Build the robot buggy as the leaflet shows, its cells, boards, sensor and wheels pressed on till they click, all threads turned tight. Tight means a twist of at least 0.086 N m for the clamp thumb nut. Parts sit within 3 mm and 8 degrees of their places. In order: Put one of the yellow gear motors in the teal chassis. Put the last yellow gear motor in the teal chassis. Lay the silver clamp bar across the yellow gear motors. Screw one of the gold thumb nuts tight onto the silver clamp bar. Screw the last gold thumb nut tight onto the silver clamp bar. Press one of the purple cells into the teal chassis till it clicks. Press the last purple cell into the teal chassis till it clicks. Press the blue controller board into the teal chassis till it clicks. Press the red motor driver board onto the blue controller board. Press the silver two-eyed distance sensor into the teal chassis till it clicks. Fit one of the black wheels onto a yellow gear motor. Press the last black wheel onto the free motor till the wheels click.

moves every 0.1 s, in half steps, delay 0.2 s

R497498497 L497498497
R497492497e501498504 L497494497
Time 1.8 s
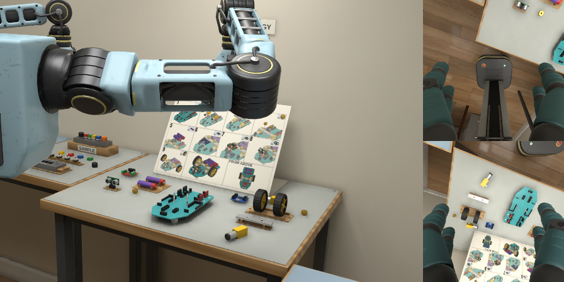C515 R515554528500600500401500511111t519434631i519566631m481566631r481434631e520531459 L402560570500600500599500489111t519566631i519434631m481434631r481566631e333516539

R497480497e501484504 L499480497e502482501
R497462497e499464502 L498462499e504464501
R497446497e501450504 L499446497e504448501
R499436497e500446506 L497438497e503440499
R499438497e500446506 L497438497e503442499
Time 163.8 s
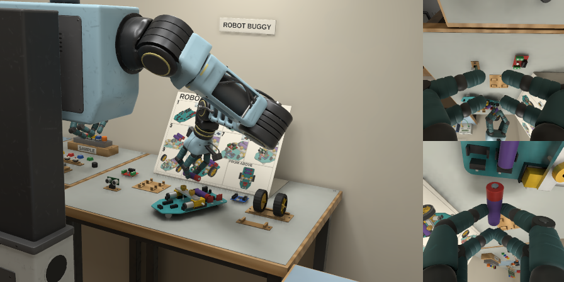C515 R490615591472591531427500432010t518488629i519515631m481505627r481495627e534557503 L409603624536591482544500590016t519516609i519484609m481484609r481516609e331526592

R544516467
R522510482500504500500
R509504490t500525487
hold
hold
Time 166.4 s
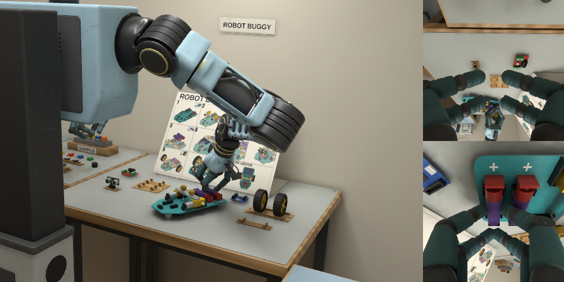C515 R504624582473590535421500439010t518487630i519514630m481505627r481495627e537556492 L409603624536591482544500590016t519516609i519484609m481484609r481516609e331526593

R503500499t500496500i500504500m500504500r500496500
hold
R501498498
R499492497i500502500
R499484497i500502500
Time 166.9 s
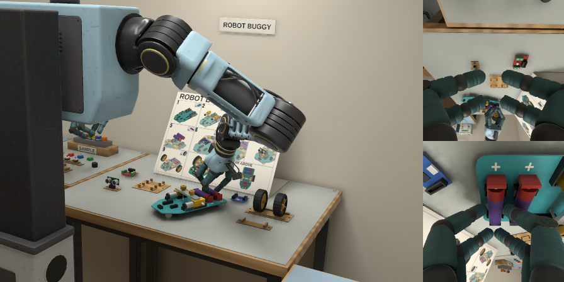C515 R504624583473590535421500439017t518484630i519517630m481509627r481492627e537556491 L409603624536591482544500590016t519516609i519484609m481484609r481516609e331526592

R499474497i500502500
R501470498
R501476498t500499500i500500501m500505502r500494502e508486502
Rt500498501m500507503r500492503
Rt500498501m500508503r500491503
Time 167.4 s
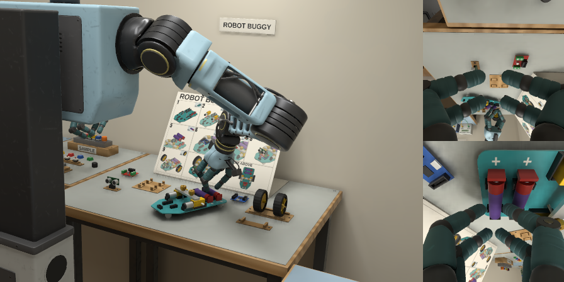C515 R504620583473590535421501439020t518483630i519520630m481510627r481491627e538554491 L409603624536591482544500590016t519516609i519484609m481484609r481516609e331526592

Rm500506502
Ri500501500m500504502r500496502
Rt500499500m500503501
R503492499500492500500t500488500i500512500m500514501r500487501
R511476499498482499500t500483500i500516500m500517500r500483500
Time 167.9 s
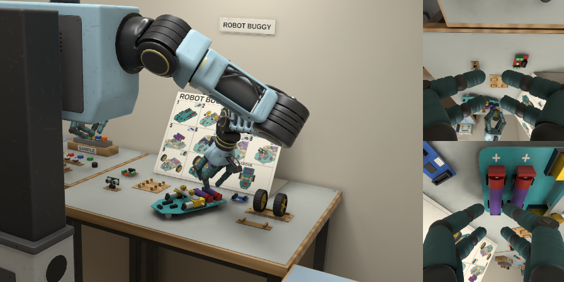C515 R504619583473590535421500439023t518481631i519520631m481518630r481481631e539553491 L409603624536591482544500590016t519516609i519484609m481484609r481516609e331526592

R523468499497458497500t500486500m500515500
R536470499495432494500
R542480500495410490500
R544486501495398490500
R542492500495392488500
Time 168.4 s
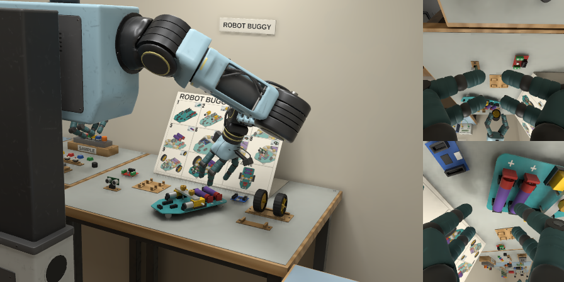C515 R508615582468591525439501420054t518465631i519535631m481535631r481465631e540551493 L409603624536591482544500590016t519516609i519484609m481484609r481516609e331526592

R540496500498392487500
R538498499500392487500
R537502497502392486500
R537506497504392487500
R534514498506392487500
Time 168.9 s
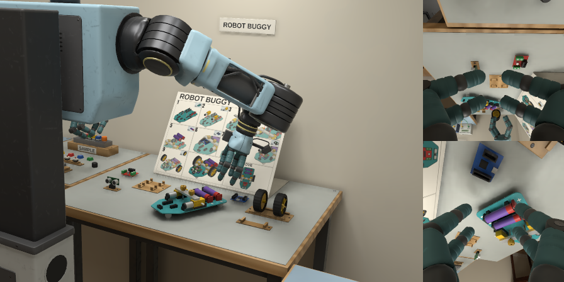C515 R516614582466594500503501400055t518464631i519535631m481536631r481464631e538549507 L409603624536591482544500590016t519516609i519484609m481484609r481516609e331526592

R532522497506396487500
R526528498507402490500
R520532498509414492500
R511536497508430494500
R505530497506452495500
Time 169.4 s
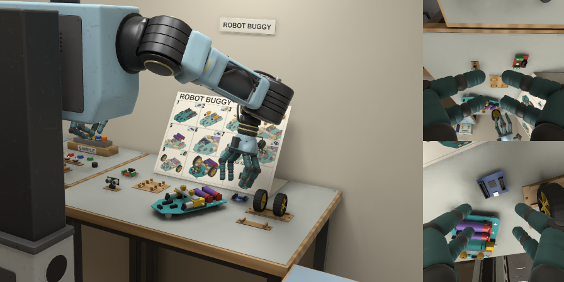C515 R524617582482597482571501430055t518464631i519535631m481536631r481464631e535547516 L409603624536591482544500590016t519516609i519484609m481484609r481516609e331526592

R501520496503474497500
hold
hold
hold
hold
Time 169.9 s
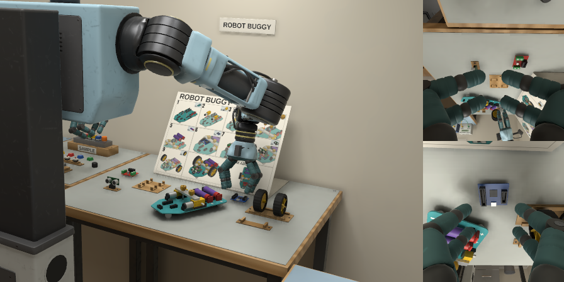C515 R525623582491598481590500457055t518464631i519535631m481536631r481464631e533548518 L409603624536591482544500590016t519516609i519484609m481484609r481516609e331526592

R501508498
R503518499
R501528498
R501530498
R501526498
R501520498
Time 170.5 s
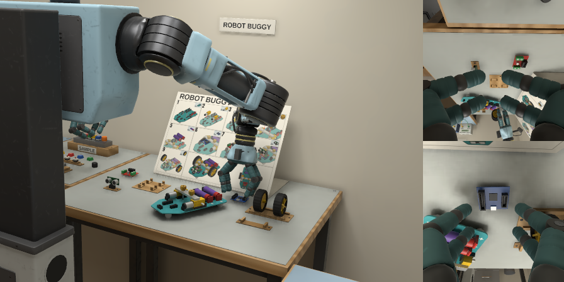C515 R525626582491598481590500457055t518464631i519535631m481536631r481464631e532549519 L409603624536591482544500590016t519516609i519484609m481484609r481516609e331526592

R501512498
hold
hold
R499500497
hold
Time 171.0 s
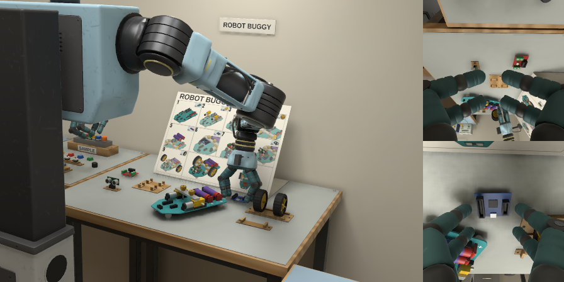C515 R526630582491598481590500457055t518464631i519535631m481536631r481464631e531550519 L409603624536591482544500590016t519516609i519484609m481484609r481516609e331526592

hold
Rt500512500i500488500m500488500r500512500
hold
Rt500512500i500488500m500488500r500512500
Rt500512500i500487500m500488500r500512500
Rt500501500i500497499m500497500r500504500
Rt500509497i500485495m500490496r500511496
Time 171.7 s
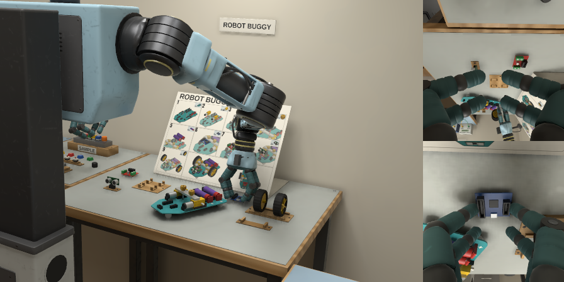C515 R525630582491598481590500457037t518474632i519527632m481524631r481475631e531550519 L409603624536591482544500590016t519516609i519484609m481484609r481516609e331526592

Rt500516493i500472489m500480491r500520491
Rt500523491i500465485m500473487r500526487
R501492498i500466485m500480490r500520490
R501482498t500523492i500464484m500487494r500513494
R499466497
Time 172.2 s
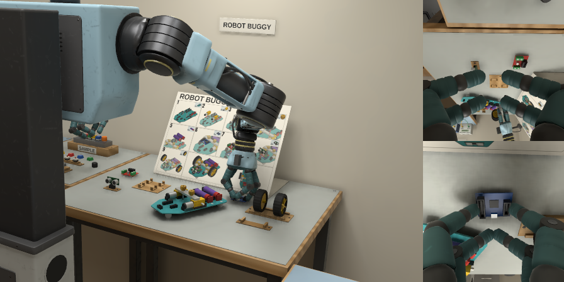C515 R525630582491598481590500457034t518476631i519526632m481505625r481494625e531550519 L409603624536591482544500590016t519516609i519484609m481484609r481516609e331526592

R497450497500502500500
R486434491500506500500
R468418482500512500500
R444420466499520502500
R420434454499524502500
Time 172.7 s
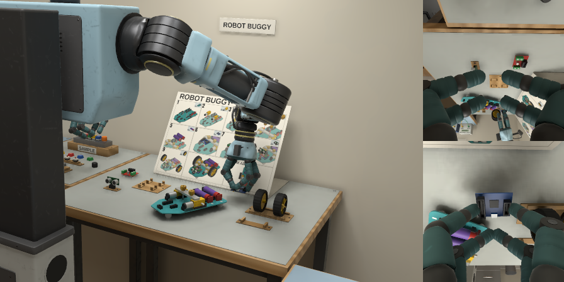C515 R524621581491598482590500455034t518476631i519526632m481505626r481494626e534548518 L409603624536591482544500590016t519516609i519484609m481484609r481516609e331526592

R402456445499528502500
R391478439497530501500
R387490438497530501500
R385496437497532501500
R385500437499532502500
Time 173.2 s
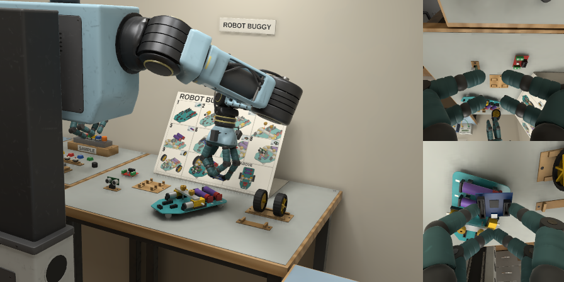C515 R507610572488598484580500440034t518476631i519526632m481505626r481494626e538546509 L409603624536591482544500590016t519516609i519484609m481484609r481516609e331526592

R386506436499530502500
R391516439499528502500
R402528445499524502500
R423540457499518502500
R450548472499514502500
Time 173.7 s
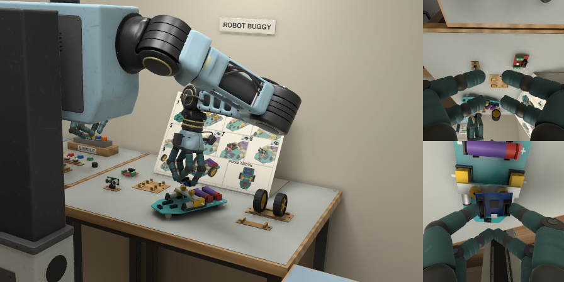C515 R483611560485598487566500424034t518476631i519526632m481505626r481494626e537550506 L409603624536591482544500590016t519516609i519484609m481484609r481516609e331526592

R474542484
R488526490
hold
hold
R501500498
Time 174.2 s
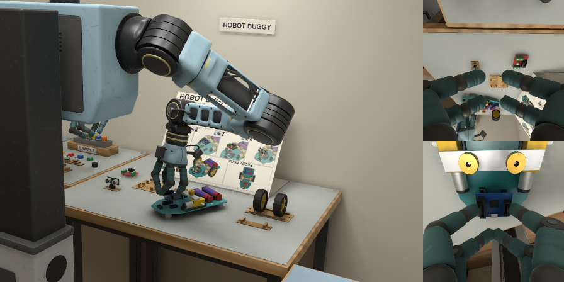C515 R475619555483598488559500420034t518476631i519526632m481505626r481494626e534556505 L409603624536591482544500590016t519516609i519484609m481484609r481516609e331526592

hold
R501502498
R500506500498500499500
R497512501497498497500
R497514501
R498514499
R499514497
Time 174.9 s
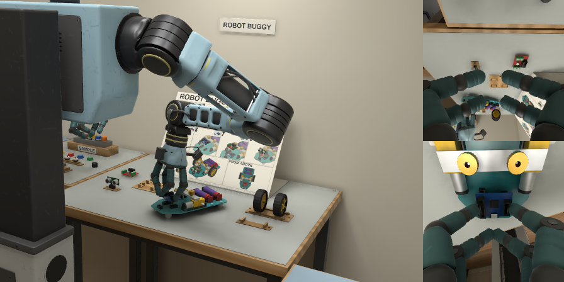C515 R475620556483598487560499420034t518476631i519526632m481505626r481494626e534556506 L409603624536591482544500590016t519516609i519484609m481484609r481516609e331526592

R501514498
R501512498
R501512498500500500500
R501512498
R501514498
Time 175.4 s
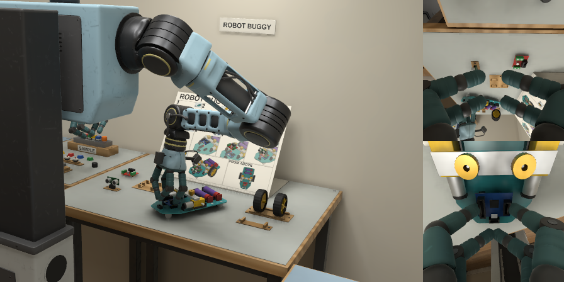C515 R474623556484598486560498420034t518476631i519526632m481505626r481494626e533557506 L409603624536591482544500590016t519516609i519484609m481484609r481516609e331526592

R501516498
R501518498
R501520498
hold
hold
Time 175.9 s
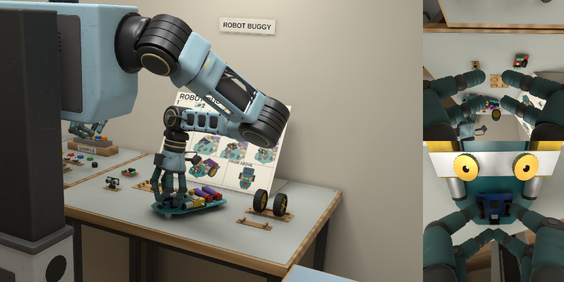C515 R474624556485598487560498420033t518477630i519527631m481505626r481494626e532558506 L409603624536591482544500590016t519516609i519484609m481484609r481516609e331526593

hold
R501520496
R501522496
R501524496
hold
hold
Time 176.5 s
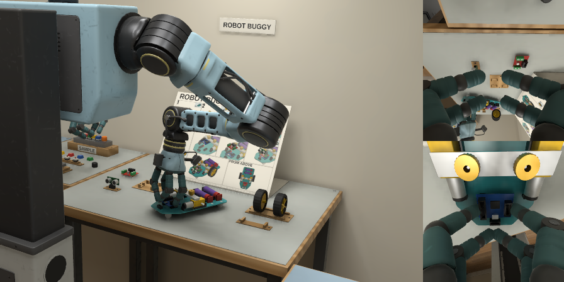C515 R474624556486598487560498420033t518478630i519527631m481505626r481494626e532558507 L409603624536591482544500590016t519516609i519484609m481484609r481516609e331526593

Lt500500501m500500501r500500501
Lt500505508i500495508m500495508r500505508
Lt500520518i500480519m500480519r500520519
Lt500537521i500462522m500462522r500538522
Lt500542514i500460516m500460516r500540516
Lt500529506i500466506m500466506r500534506
Lt500516500i500481500r500519500
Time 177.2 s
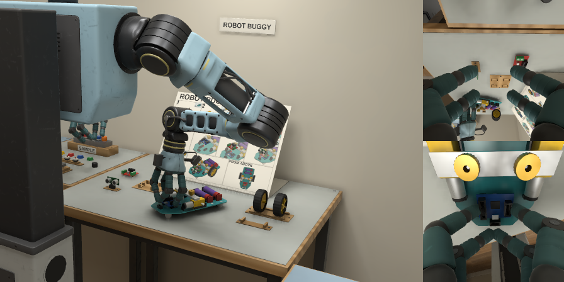C515 R474625556486598487560498420033t518478630i519528631m481505626r481494626e532558507 L409603624536591482544500590051t519535626i519467626m481467626r481533625e331526593

Rm500489494r500512494
Rm500489493r500511493 Lm500497499
R503520497t500516495i500471490m500492495r500508495 L504500499500502500500t500495499i500505499m500506499r500495499
R503508497t500506499i500490498m500499499r500501499 L516508503501516503500t500488500i500511500m500512500r500488500
R503496497t500499500i500501500m500503500r500496500 L530518505503536505500i500511500
